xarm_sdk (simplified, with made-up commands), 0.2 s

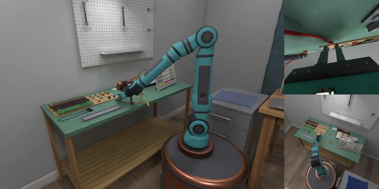R 604 285 776, 83 11 -54, -13 99 0, 24. Base. Camera -418 1000 1252, 68 -65 -34, -70 -72 -2
arm.set_servo_cartesian([604.3, 284.6, 775.9, 179.7, 57.1, -172.7])
arm.set_gripper_position(183)
base.move(0.0, 0.0, 0.0)

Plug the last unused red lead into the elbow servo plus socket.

arm.set_servo_cartesian([612.2, 286.3, 765.3, 179.9, 57.4, -173.3])
base.move(0.1, 0.0, 0.0)
